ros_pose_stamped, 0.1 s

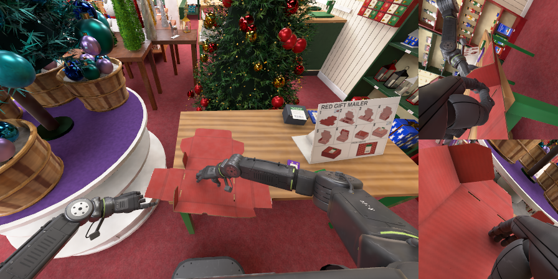R 454 -15 13, 2 2 -100, 30 95 3, 81, tips 13 -9 102, 18 89 104, 3 90 105, -10 90 102, -24 87 86. L 361 249 52, 43 -21 -88, -6 96 -26, 0, tips 27 -66 79, 24 -92 102, 4 -34 54, -9 -32 49, -19 -32 46. Base. Head -3 49. Camera 128 -3 686, 66 -3 -75, -5 -100 0
right_pose: {position: {x: 0.4539, y: -0.0147, z: 0.0128}, orientation: {x: 0.151, y: 0.988, z: 0.013, w: 0.007}}
right_gripper: {position: 0.0806}
right_thumb: {thumb_x: 0.0129, thumb_y: -0.0086, thumb_z: 0.1020}
right_index: {index_x: 0.0180, index_y: 0.0894, index_z: 0.1040}
right_middle: {middle_x: 0.0035, middle_y: 0.0897, middle_z: 0.1050}
right_ring: {ring_x: -0.0105, ring_y: 0.0902, ring_z: 0.1024}
right_little: {little_x: -0.0237, little_y: 0.0870, little_z: 0.0863}
left_pose: {position: {x: 0.3612, y: 0.2491, z: 0.0518}, orientation: {x: -0.056, y: 0.968, z: -0.122, w: 0.214}}
left_gripper: {position: 0.0000}
left_thumb: {thumb_x: 0.0273, thumb_y: -0.0656, thumb_z: 0.0793}
left_index: {index_x: 0.0241, index_y: -0.0922, index_z: 0.1020}
left_middle: {middle_x: 0.0044, middle_y: -0.0342, middle_z: 0.0542}
left_ring: {ring_x: -0.0085, ring_y: -0.0318, ring_z: 0.0492}
left_little: {little_x: -0.0188, little_y: -0.0316, little_z: 0.0461}
base: {forward: 0.0000, left: 0.0000, turn_left: 0.000}
head: {pan: -0.048, tilt: 0.850}

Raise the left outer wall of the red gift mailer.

right_pose: {position: {x: 0.4519, y: -0.0168, z: 0.0031}, orientation: {x: 0.153, y: 0.988, z: 0.006, w: 0.002}}
right_thumb: {thumb_x: 0.0167, thumb_y: -0.0074, thumb_z: 0.1021}
right_index: {index_x: 0.0179, index_y: 0.0893, index_z: 0.1040}
right_middle: {middle_x: 0.0026, middle_y: 0.0848, middle_z: 0.1066}
right_little: {little_x: -0.0239, little_y: 0.0882, little_z: 0.0860}
left_pose: {position: {x: 0.3619, y: 0.2490, z: 0.0514}, orientation: {x: -0.056, y: 0.968, z: -0.122, w: 0.214}}
left_thumb: {thumb_x: 0.0273, thumb_y: -0.0653, thumb_z: 0.0796}
left_index: {index_x: 0.0248, index_y: -0.0915, index_z: 0.1023}
left_middle: {middle_x: 0.0045, middle_y: -0.0334, middle_z: 0.0535}
left_ring: {ring_x: -0.0086, ring_y: -0.0319, ring_z: 0.0491}
left_little: {little_x: -0.0185, little_y: -0.0315, little_z: 0.0462}
base: {forward: -0.0001, left: 0.0001, turn_left: 0.000}
